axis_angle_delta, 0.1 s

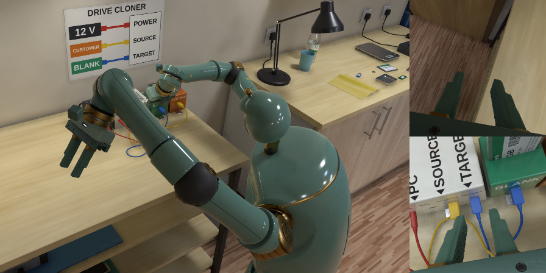R 628 -329 99, 39 -36 -85, -67 -74 0, 30. L 646 312 291, 31 49 -82, 84 -54 -1, 36. Base. Camera 278 1011 938, 8 -82 -57, -98 -18 12

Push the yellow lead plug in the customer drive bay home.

right position: -3.2 -3.5 0.3; rotation: -0.30 0.95 0.12 0.1
left position: 0.0 0.0 0.0
base: 0.0 0.0 0.0
